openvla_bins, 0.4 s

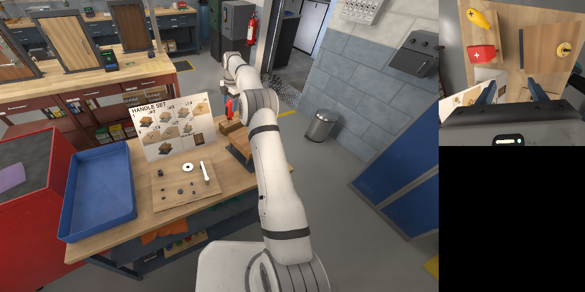R 51 -211 912, -1 68 73, 57 61 -55, 68. Base. Camera 780, 0 -68 -73

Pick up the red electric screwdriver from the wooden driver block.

128 128 128 128 127 127 159 172 128 128
